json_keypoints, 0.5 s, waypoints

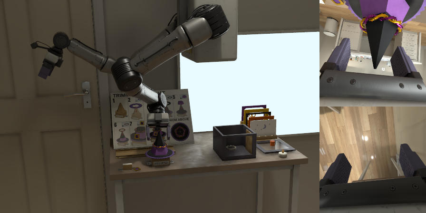R 725 -170 410, 50 0 -87, 0 -100 0, 94. L 229 28 131, 6 61 -79, -100 5 -3, 79. Base. Camera 399 1548 628, -11 -97 -23, -99 13 -3
{"right": {"points": [665.4, -169.8, 514.4, 725.6, -112.8, 410.6, 725.2, -226.8, 410.3]}, "left": {"points": [222.7, -45.4, 225.7, 180.1, 30.7, 129.6, 278.7, 25.3, 132.4]}, "base": [0.0, 0.0, 0.000]}

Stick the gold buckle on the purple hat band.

{"right": {"points": [665.3, -169.9, 514.4, 725.5, -112.9, 410.6, 725.1, -226.9, 410.3]}, "left": {"points": [210.7, -27.8, 258.5, 207.6, 57.7, 162.5, 291.5, 18.8, 169.9]}}
